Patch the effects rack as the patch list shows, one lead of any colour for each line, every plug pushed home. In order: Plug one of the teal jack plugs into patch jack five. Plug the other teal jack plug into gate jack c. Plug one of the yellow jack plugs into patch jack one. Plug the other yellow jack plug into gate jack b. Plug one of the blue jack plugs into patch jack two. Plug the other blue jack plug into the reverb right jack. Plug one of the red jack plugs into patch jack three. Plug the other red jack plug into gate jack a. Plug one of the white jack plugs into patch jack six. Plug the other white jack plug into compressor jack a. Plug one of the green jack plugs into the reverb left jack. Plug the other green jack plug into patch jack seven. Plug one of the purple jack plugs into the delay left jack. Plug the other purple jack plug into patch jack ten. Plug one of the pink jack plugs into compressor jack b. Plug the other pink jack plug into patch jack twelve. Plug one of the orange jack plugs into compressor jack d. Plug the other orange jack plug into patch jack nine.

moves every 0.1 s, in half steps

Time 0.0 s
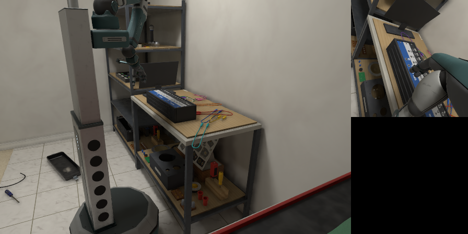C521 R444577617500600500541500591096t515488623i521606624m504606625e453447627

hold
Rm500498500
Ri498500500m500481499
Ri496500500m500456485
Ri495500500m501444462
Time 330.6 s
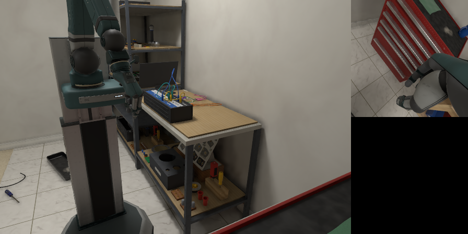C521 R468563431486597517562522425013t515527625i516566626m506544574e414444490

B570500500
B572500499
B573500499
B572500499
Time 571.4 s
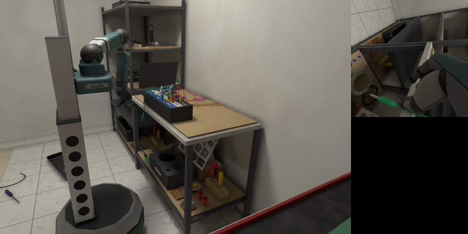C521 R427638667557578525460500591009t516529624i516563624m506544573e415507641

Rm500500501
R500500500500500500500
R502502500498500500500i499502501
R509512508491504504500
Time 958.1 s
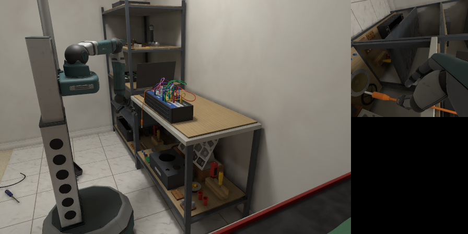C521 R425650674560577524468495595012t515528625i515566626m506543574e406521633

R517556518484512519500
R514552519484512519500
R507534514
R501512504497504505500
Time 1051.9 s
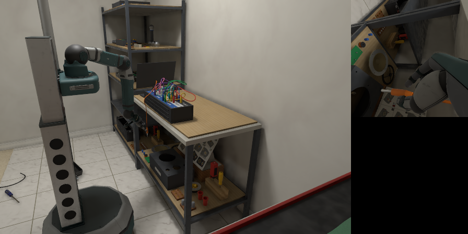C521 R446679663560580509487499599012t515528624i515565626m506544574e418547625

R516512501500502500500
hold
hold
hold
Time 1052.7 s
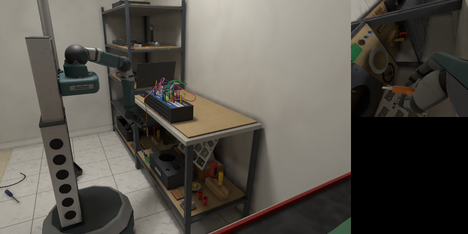C521 R448680663560580508488499599012t515528624i515565626m506544574e419549624

hold
hold
Rt500504500i500495500
hold
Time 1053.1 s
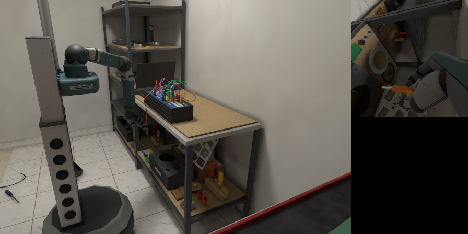C521 R448680663560580508488499599010t515529624i515563626m506544574e419549624

Rt500504500i500494500
Rt500504500i501494500
Ri501494500
Rt500499500i501496500
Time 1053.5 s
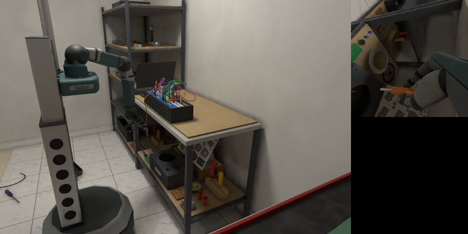C521 R448680663560580508488499599005t515532624i516558626m506544574e419549624

Rt500507498i501492497m500500499
Rt502516494i503484493m500500497
Rt503524491i504479490
Rm500500497
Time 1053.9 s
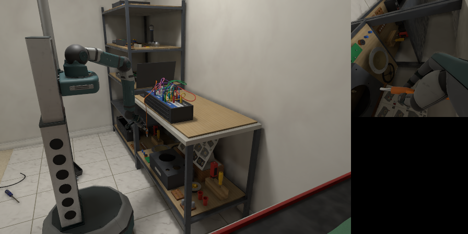C521 R448680663560580508488499599002t515533624i516556625m506544572e419549624

Ri504480491m500500497
Rt503521493i504481492m500500497
Rt501514496i502487495m500500497
Rt501509497i501492497m500500497
Rm500500497
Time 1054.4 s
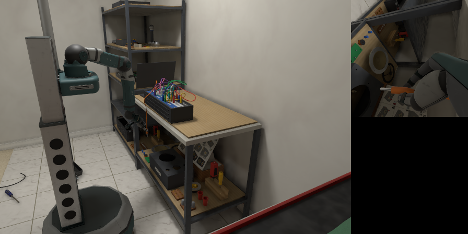C521 R448680663560580508488499599002t515533624i516557625m507544567e419549624

R495496497m500500497
R481488492502498500500m500500497
R468480489502496500500
R460478487500494500500m500501498
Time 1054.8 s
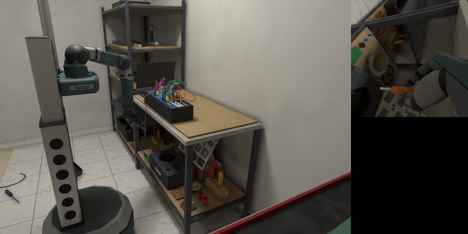C521 R443678661560580510486498599002t515533623i516557625m507544564e418546626

R458476485500494500500
R456476484500494500500
R462480486500494500500
R479488493
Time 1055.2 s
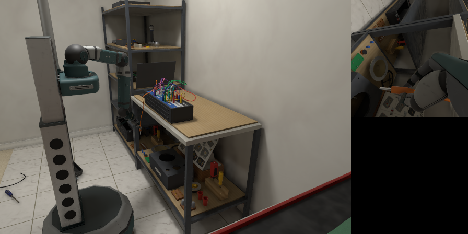C521 R436674659559580513482498598003t515533623i516557625m507545563e415542628

hold
hold
hold
hold
R498470498498500502500
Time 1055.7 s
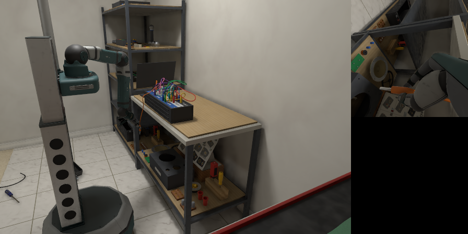C521 R435673658559580513482498598003t515533623i516557625m507545563e415541629

R498440498495500503500
R498420498495500505500t502511497i502489496
R499416496493500505500t502513496i502487495
R499410496493500505500t502515495i503485494
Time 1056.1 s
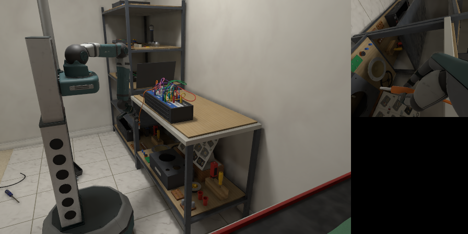C521 R434659658557582510482501598003t516533624i516556625m507545563e415525629

R497406493493500505500t502518494i503483493
R498402491493500505500t502520493i503481492
R498398491493500505500t503522492i504479491
R500394492493502505500
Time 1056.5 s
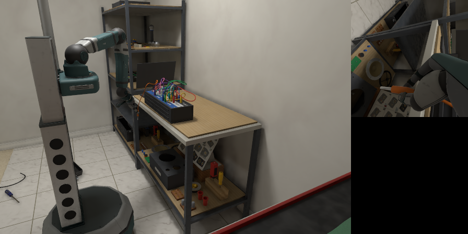C521 R433639656555584505482506598002t516534623i516556625m507545563e413503626

R500394492493502503500
R504392493
R506392493498502502500
R510390494500504500500
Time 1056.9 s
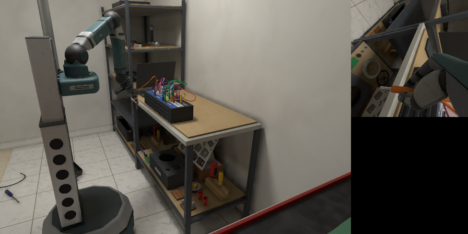C521 R433620655553584503482508598002t516534624i516556625m507545563e408480616

R511392496502504498500
R516392500504504499500
R522394503505504497500
R531398507505504497500
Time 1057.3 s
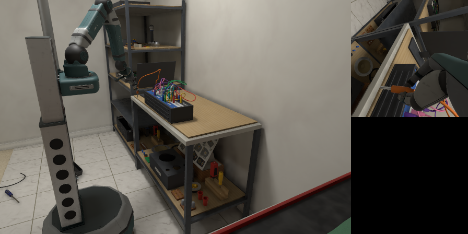C521 R436595655554584503485506599001t516534624i516556625m507545563e402463601

R538404512507506495500
R548412517509508496500
R551420519510508494500t501515495i503485494m500500499
R553424522510506494500t501508498i502491497
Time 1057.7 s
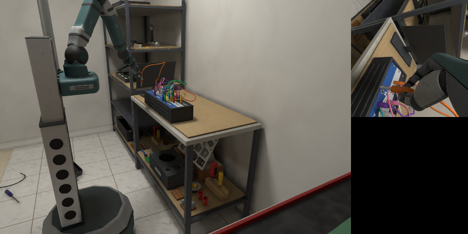C521 R445576658557582505490500600002t516534624i516556625m507545563e398454589

R553430522510506494500
R551434521510506494500
R547442518508506493500t501510497i501491497
R530462511505504495500
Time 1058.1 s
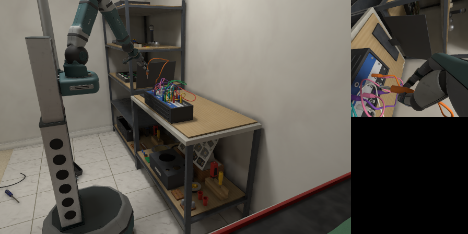C521 R455562663561579508495494600003t516533624i517556625m507545562e396452584

hold
hold
hold
hold
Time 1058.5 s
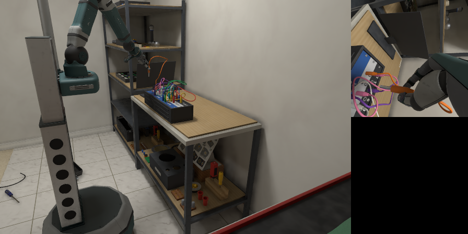C521 R456561663561578508495493600003t516533624i516557625m507545562e396451583

hold
hold
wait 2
R528508512498502498500
R556516526499502496500
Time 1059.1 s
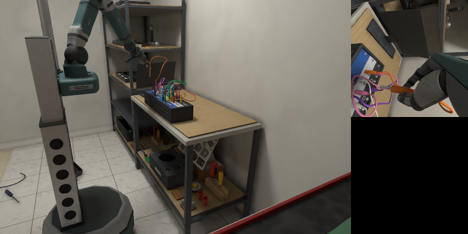C521 R460561665562578507496494600003t516533624i516557625m507545562e397452584

R572520534497502493500
R572520536497502493500t501512496i502488495
R569522531499502496500t501514495i502486494
R566534527499504496500t501517494i502484493
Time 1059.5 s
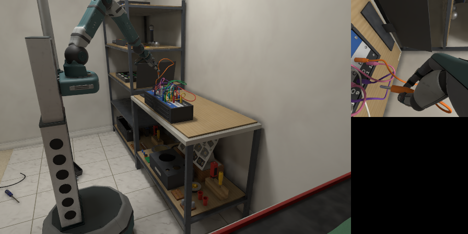C521 R474566672565576505497496600002t516534624i516556625m507545562e406459593

R554552514498504498500t501519493i503482493
R542568503500504498500t502521492i504480491
R529574496500504498500t502521492i504479491
R519576496
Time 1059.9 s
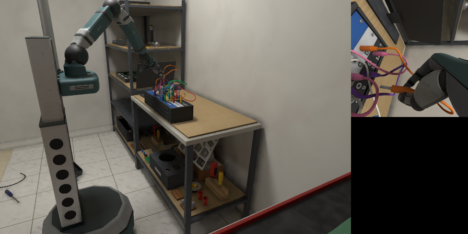C521 R482578673566575503500496600001t516534623i516556625m507545562e415468600

R513572497t501514495i502485494
R509562496500502500500t501508498i502491497
R505536497t500509498i502490497
R500514498
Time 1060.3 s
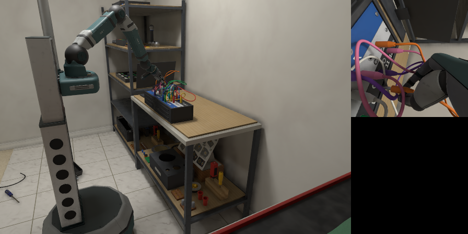C521 R484590672566575502501496600003t516533624i517556625m507545562e420476605

hold
hold
Rt501511497i502488496
hold
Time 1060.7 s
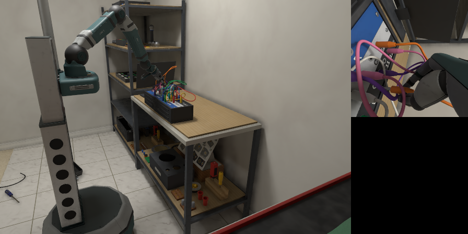C521 R484591672566575502501496600003t515533624i517556626m507545562e420476605

hold
hold
hold
hold
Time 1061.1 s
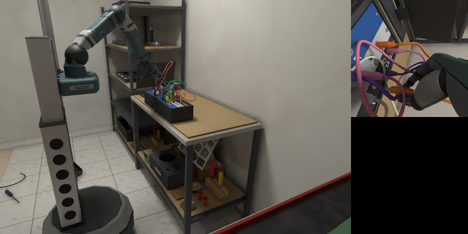C521 R484590672566575502501496600003t515533624i517556626m507545562e420476605

hold
hold
hold
hold
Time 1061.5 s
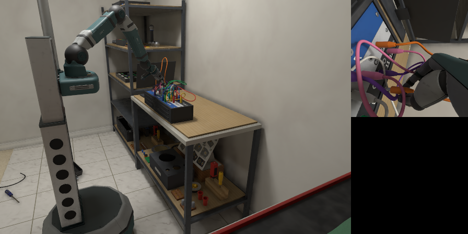C521 R484590672566575502501496600003t515533624i517556626m507545562e420476605

hold
hold
hold
hold
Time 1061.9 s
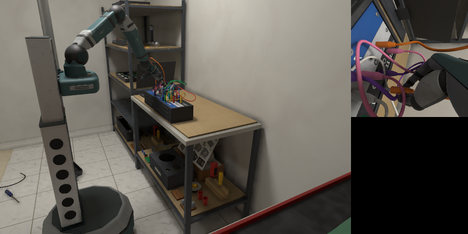C521 R484590672566575502501496600003t515533624i517556626m507545562e420476605

hold
hold
hold
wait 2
R502504500503504503500
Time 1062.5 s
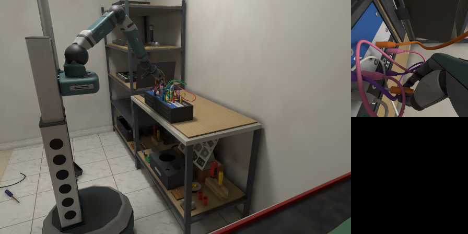C521 R484590672566575502501496600003t515533624i517556626m507545562e420476605

R506508501507508508500
R508512502506510511500
R506510501506510510500
R504506501505506505500
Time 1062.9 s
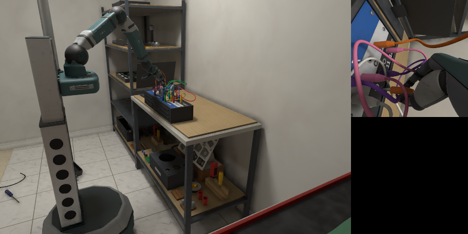C521 R485593672561579501508493599003t515533624i517556626m507545562e421478605

hold
hold
hold
R500502502500500502500
R500506502
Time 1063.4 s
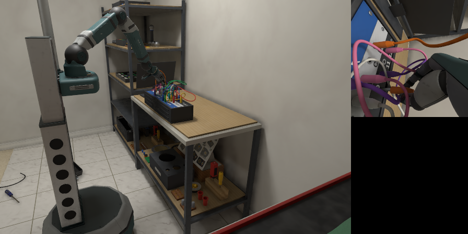C521 R485593672560580501509492599003t515533624i517556626m507545562e421478605

R500510502
R502512500
R502514500
R502514500t501513496i501487495
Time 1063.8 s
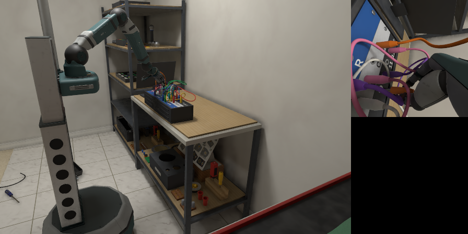C521 R485595673560580501509492599003t515533624i517556626m507545562e422480606

R500512500t501515495i501485494
Rt502517494i502483493
R502504498t503520493i503481492
Rt504522493i504479491
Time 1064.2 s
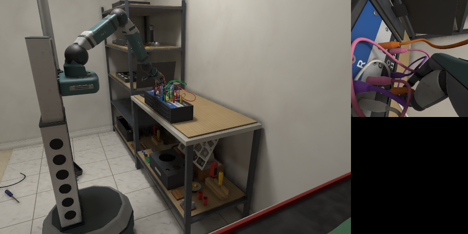C521 R485596673560580501509492599002t514534624i517555625m507545562e422480607

Rt504524491i504477489
hold
hold
hold
R505506497t504526490i504475488
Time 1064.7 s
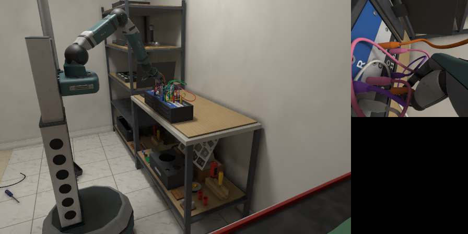C521 R485596673560580501509492599001t514534624i517554625m507545562e422480607

R505508497500502500500t505528489i505473487
R505512497t505528488i505473486
R505516497t505529488i505473486
R505518495
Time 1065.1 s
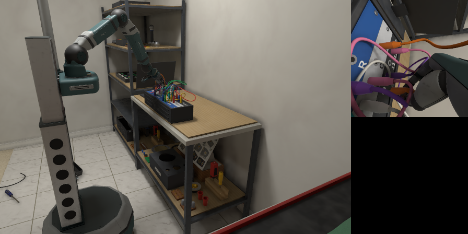C521 R485597673560580502509491599001t513534624i516554625m507545562e422481607

R505518495
hold
hold
R505512495
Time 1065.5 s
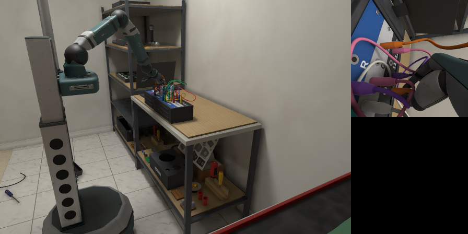C521 R485598673560580502509491599000t512534624i516554625m507545562e423482608

hold
Rt507531486i506471484
R506514493t507533485i506469483
R508516493
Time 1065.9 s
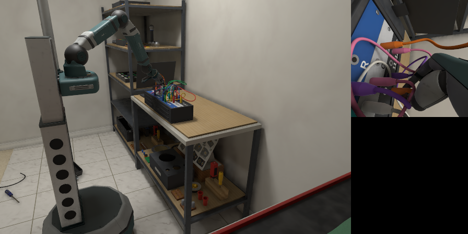C521 R485598673560580502509491599000t511535624i516554625m507545562e423482608

hold
R506518493
hold
hold
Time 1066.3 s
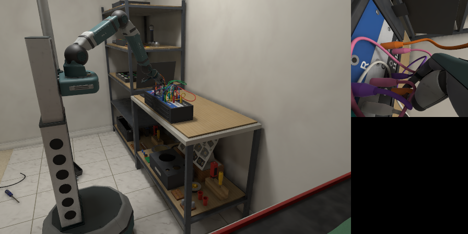C521 R485599673560580502509490599000t510535623i517553625m507545562e423483608

R503508495t509534484i507468481
R500500498496498499500
R500500498t508526490i505477488m500500502
R501500496498500500500t506510497i501495497m500499507
